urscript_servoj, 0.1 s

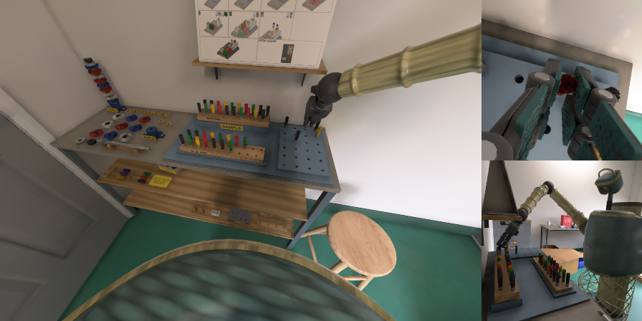R joints 139 27 37 111 -93 -41 77, 807 -119 84, 55 3 -84, 5 -100 0, 13. Torso joints 418. Base. Camera 128 20 486, 66 17 -73, 25 -97 0
servoj([2.4182, 0.4670, 0.6461, 1.9450, -1.6154, -0.7180, 1.3404])
rq_move(226)
set_torso([0.418])
set_base([0.000, 0.000, 0.0000])

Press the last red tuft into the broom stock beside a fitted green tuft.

servoj([2.4878, 0.4998, 0.6646, 2.0053, -1.5744, -0.7610, 1.3258])
rq_move(255)
